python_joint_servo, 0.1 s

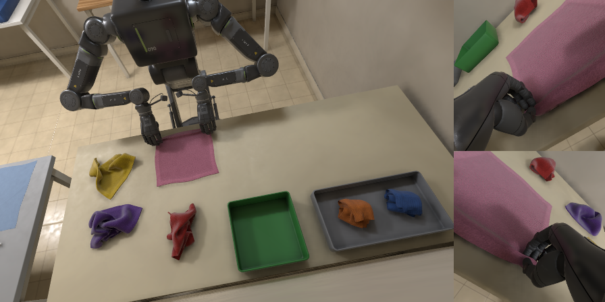R joints 34 45 -79 133 1 -85 79, 323 -122 14, 6 0 -100, 100 6 6, 3, tips 17 45 118, 21 61 123, 4 64 123, -13 66 121, -28 69 109. L joints 42 43 -89 133 1 -89 87, 316 109 15, 6 0 -100, -100 5 -6, 1, tips 16 -45 118, 21 -60 123, 4 -64 123, -13 -65 121, -27 -67 109. Torso joints 325. Base. Camera 976 201 910, -50 -1 -87, 16 98 -10
right.servo_j([0.599, 0.790, -1.373, 2.318, 0.023, -1.479, 1.383])
right.gripper.move(0.003)
right.move_thumb(0.017, 0.045, 0.118)
right.move_index(0.021, 0.061, 0.123)
right.move_middle(0.004, 0.064, 0.123)
right.move_ring(-0.013, 0.066, 0.121)
right.move_little(-0.028, 0.069, 0.109)
left.servo_j([0.738, 0.749, -1.548, 2.321, 0.025, -1.545, 1.518])
left.gripper.move(0.001)
left.move_thumb(0.016, -0.045, 0.118)
left.move_index(0.021, -0.060, 0.123)
left.move_middle(0.004, -0.064, 0.123)
left.move_ring(-0.013, -0.065, 0.121)
left.move_little(-0.027, -0.067, 0.109)
torso.move(0.325)
base.move(0.000, 0.000, 0.000)

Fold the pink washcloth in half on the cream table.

right.servo_j([0.599, 0.787, -1.374, 2.308, 0.016, -1.475, 1.382])
right.gripper.move(0.000)
right.move_thumb(0.018, 0.056, 0.113)
right.move_index(0.020, 0.051, 0.120)
right.move_middle(0.004, 0.059, 0.122)
right.move_ring(-0.013, 0.062, 0.121)
right.move_little(-0.028, 0.064, 0.109)
left.servo_j([0.736, 0.750, -1.548, 2.312, 0.019, -1.534, 1.519])
left.gripper.move(0.000)
left.move_thumb(0.018, -0.056, 0.113)
left.move_index(0.020, -0.049, 0.120)
left.move_middle(0.004, -0.058, 0.122)
left.move_ring(-0.013, -0.061, 0.121)
left.move_little(-0.027, -0.063, 0.109)
